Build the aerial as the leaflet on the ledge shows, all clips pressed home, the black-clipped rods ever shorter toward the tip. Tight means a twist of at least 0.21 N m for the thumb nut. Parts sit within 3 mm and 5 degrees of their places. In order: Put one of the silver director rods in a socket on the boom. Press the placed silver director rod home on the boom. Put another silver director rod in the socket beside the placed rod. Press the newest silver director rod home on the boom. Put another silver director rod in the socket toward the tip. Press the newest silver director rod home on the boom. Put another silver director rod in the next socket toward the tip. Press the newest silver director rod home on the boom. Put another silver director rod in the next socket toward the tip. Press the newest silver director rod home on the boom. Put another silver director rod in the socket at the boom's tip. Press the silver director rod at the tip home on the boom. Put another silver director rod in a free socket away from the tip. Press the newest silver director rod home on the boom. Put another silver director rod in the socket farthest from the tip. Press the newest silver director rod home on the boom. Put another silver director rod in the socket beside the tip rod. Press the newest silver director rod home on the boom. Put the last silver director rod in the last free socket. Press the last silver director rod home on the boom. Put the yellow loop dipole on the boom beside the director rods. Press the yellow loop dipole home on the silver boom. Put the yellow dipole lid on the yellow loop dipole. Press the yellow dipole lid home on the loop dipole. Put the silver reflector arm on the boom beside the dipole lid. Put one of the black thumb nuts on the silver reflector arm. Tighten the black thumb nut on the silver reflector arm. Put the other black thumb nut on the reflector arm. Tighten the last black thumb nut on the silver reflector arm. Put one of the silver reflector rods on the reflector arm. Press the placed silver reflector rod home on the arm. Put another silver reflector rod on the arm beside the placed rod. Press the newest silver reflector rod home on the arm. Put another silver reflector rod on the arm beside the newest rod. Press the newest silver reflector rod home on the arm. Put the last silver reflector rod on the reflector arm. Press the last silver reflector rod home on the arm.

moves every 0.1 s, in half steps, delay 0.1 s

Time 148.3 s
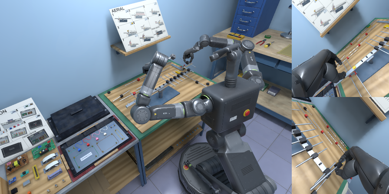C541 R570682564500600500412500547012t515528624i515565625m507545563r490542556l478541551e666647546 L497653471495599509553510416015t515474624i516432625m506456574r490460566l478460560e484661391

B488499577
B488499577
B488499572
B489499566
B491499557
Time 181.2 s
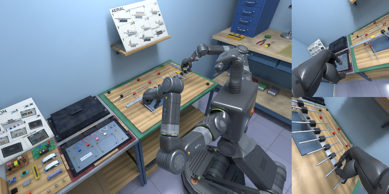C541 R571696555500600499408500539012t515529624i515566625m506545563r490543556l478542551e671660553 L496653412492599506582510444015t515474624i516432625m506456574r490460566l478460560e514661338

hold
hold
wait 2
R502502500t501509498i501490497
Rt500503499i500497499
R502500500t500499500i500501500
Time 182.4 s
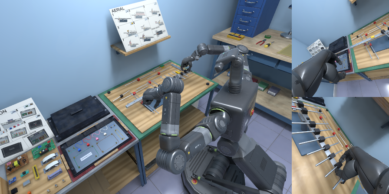C541 R571694555500600499408500539016t515526624i515569625m506545563r490543556l478542551e671659553 L496653412492599506582510444015t515474624i516432625m506456574r490460566l478460560e514661338

R486484505m500498507r500498506l500499504
R478494509502500500500m500499507r500499504
R476500511m500500505r500499506l501498505e476486503
R480500509m500501503r500499505l501498503
R490502504m500500502r500499503l501499503
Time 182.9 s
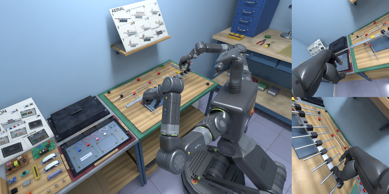C541 R567691557500600500408500539018t515524624i515570625m506543571r490541562l478540556e666657553 L496653412492599506582510444015t515474624i516432625m506456574r490460566l478460560e514660338

R498508500m500500502r500500502
R502510500l500500501
R500514500l500500501
R500520502
R500528502t500500501
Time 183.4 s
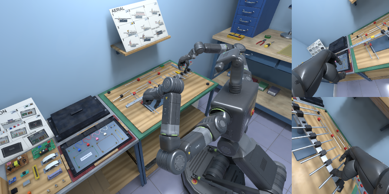C541 R565692557500600500408500539018t515524624i515570625m507543574r490541566l479539559e665657553 L497653412492599506582510444015t515474624i516432625m506456574r490460566l478460560e514660338

R498534502
R498538500
R504540504t502501501
R508540510
R502540512t504501501
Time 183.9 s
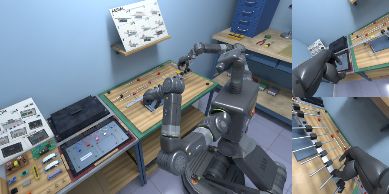C541 R564692556500600500408500539018t512523624i515570625m507543574r490541566l479539560e664657554 L497653412492599507582511444015t515474624i516432625m506456574r490460566l478460560e514660338

R494540512t503500501
hold
Rt502503501
hold
R502540506t503506501
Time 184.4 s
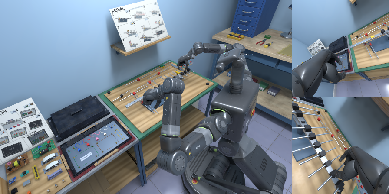C541 R564692558500600500408501539022t515520625i515570625m507543574r490541566l479539560e663657554 L497653412492599507582511444015t515474624i516432625m506456574r490460566l478460560e514660338

R502538506t503507500
R508528502t503508500
R512514498
R508496498t503507499
R504478498
R502460498t501502499
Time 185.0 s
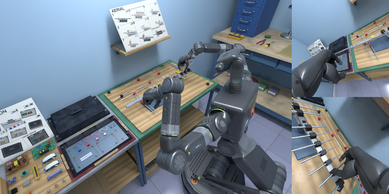C541 R565692557501600499408501539014t517527625i515570625m507543574r490541566l479539560e664657554 L496653412492599506582510444015t515474624i516432625m506456574r490460566l478460560e514661338

R502454498t498497500
R502460498t498496500e498482496
R502468500t498496500e494482496
R502482500
R502494500
